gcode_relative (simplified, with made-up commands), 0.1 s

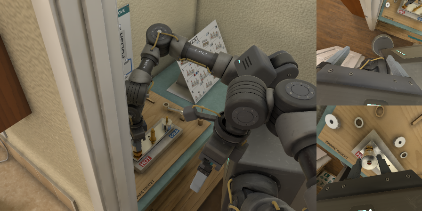R 485 -121 125, 0 0 -100, 56 -83 0, 45. L 196 243 554, 21 2 -98, -36 -93 -10, 110. Base. Camera 217 658 1129, 16 -70 -69, -98 -21 0

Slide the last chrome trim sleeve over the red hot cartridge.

T1 G91 G1 X0.1 Y-0.1 Z-2.4 A0.0 B0.0 C0.0 S36.1
